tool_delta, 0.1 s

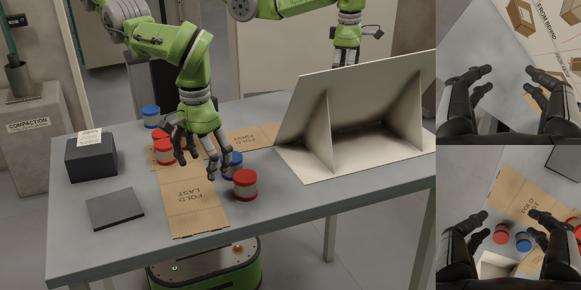R -70 506 766, 0 100 0, -72 0 70, 69, tips 18 -42 147, 18 42 147, -18 43 146, -18 -43 146. L 322 495 1154, 0 100 0, -40 0 -92, 57, tips 19 36 146, 18 -36 146, -18 -37 146, -18 37 146. Base. Camera 635, -4 52 86, 100 8 0

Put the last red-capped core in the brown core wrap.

R483493502500500519501t500500500i500500500m500500501r500500501 L500500500500500500499t500500500i500500500m500499500r500501500 B500500500
